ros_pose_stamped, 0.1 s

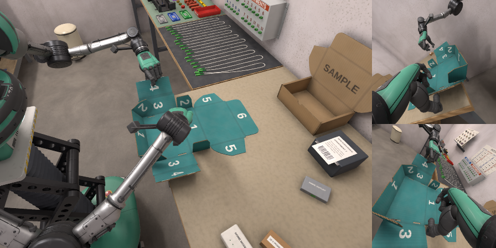R 503 -95 134, 5 12 -99, 32 94 13, 27, tips 16 17 108, 16 75 107, 6 44 74, -10 40 65, -21 39 59. L 477 201 104, 7 -38 -92, -15 91 -39, 28, tips 16 -17 106, 16 -77 107, 6 -44 75, -9 -40 66, -21 -39 60. Base. Camera 419 -531 693, 17 62 -76, 95 -30 -4
right_pose: {position: {x: 0.5025, y: -0.0953, z: 0.1336}, orientation: {x: 0.165, y: 0.984, z: 0.063, w: 0.014}}
right_gripper: {position: 0.0273}
right_thumb: {thumb_x: 0.0156, thumb_y: 0.0171, thumb_z: 0.1085}
right_index: {index_x: 0.0163, index_y: 0.0750, index_z: 0.1071}
right_middle: {middle_x: 0.0061, middle_y: 0.0438, middle_z: 0.0737}
right_ring: {ring_x: -0.0098, ring_y: 0.0402, ring_z: 0.0651}
right_little: {little_x: -0.0215, little_y: 0.0389, little_z: 0.0589}
left_pose: {position: {x: 0.4772, y: 0.2013, z: 0.1040}, orientation: {x: -0.082, y: 0.977, z: -0.197, w: 0.020}}
left_gripper: {position: 0.0282}
left_thumb: {thumb_x: 0.0162, thumb_y: -0.0171, thumb_z: 0.1065}
left_index: {index_x: 0.0161, index_y: -0.0770, index_z: 0.1072}
left_middle: {middle_x: 0.0063, middle_y: -0.0437, middle_z: 0.0747}
left_ring: {ring_x: -0.0095, ring_y: -0.0403, ring_z: 0.0662}
left_little: {little_x: -0.0210, little_y: -0.0392, little_z: 0.0595}
base: {forward: 0.0000, left: 0.0000, turn_left: 0.000}

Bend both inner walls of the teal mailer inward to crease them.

right_pose: {position: {x: 0.4959, y: -0.1520, z: 0.1336}, orientation: {x: 0.165, y: 0.978, z: 0.124, w: 0.018}}
right_gripper: {position: 0.0272}
right_thumb: {thumb_x: 0.0166, thumb_y: 0.0171, thumb_z: 0.1065}
right_index: {index_x: 0.0163, index_y: 0.0770, index_z: 0.1071}
right_middle: {middle_x: 0.0061, middle_y: 0.0438, middle_z: 0.0747}
right_ring: {ring_x: -0.0099, ring_y: 0.0410, ring_z: 0.0653}
right_little: {little_x: -0.0215, little_y: 0.0389, little_z: 0.0599}
left_pose: {position: {x: 0.4834, y: 0.2076, z: 0.1036}, orientation: {x: -0.082, y: 0.977, z: -0.194, w: 0.020}}
left_thumb: {thumb_x: 0.0166, thumb_y: -0.0166, thumb_z: 0.1065}
left_index: {index_x: 0.0161, index_y: -0.0769, index_z: 0.1071}
left_middle: {middle_x: 0.0063, middle_y: -0.0437, middle_z: 0.0745}
left_little: {little_x: -0.0208, little_y: -0.0391, little_z: 0.0596}
base: {forward: 0.0002, left: 0.0000, turn_left: 0.000}
